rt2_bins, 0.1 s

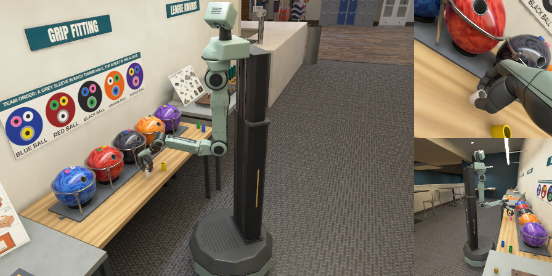R 490 -195 48, 0 0 -100, 68 -74 0, 23, tips 19 32 149, 31 73 150, 8 76 150, -13 48 78. Base. Camera 552 1426 1100, -24 -85 -48, -96 29 -4

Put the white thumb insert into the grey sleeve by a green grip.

0 128 128 128 128 128 128 238 128 128 128 128 127 128 128 127 128 128 128 127 128 128 128
